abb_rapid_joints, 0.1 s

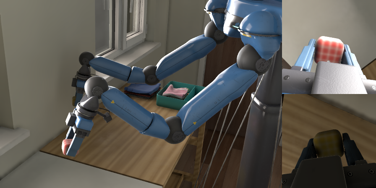R joints 6 46 62 3 -96 -11, 727 -275 185, 22 2 -97, 10 -99 0, 56. L joints 6 40 89 -4 -105 7, 697 297 275, 39 11 -91, 26 -96 0, 56. Torso joints 659. Base. Camera 568 1264 875, -9 -92 -39, -100 8 4
T_ROB_R: MoveAbsJ [6.2,46.1,62.2,2.7,-95.6,-11.5], vmax, fine, tool0;
T_ROB_R: g_MoveTo 56.3;
T_ROB_L: MoveAbsJ [6.2,40.1,88.8,-3.9,-105.1,7.3], vmax, fine, tool0;
T_ROB_L: g_MoveTo 56.1;
Set_torso [658.8];
Set_base [0.0,0.0,0.0];

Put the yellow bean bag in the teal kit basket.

T_ROB_R: MoveAbsJ [6.2,46.0,61.7,2.7,-95.0,-11.5], vmax, fine, tool0;
T_ROB_R: g_MoveTo 53.8;
T_ROB_L: MoveAbsJ [6.3,39.6,88.8,-3.8,-104.6,7.4], vmax, fine, tool0;
T_ROB_L: g_MoveTo 53.3;
Set_torso [682.8];
Set_base [-0.1,-0.1,0.0];
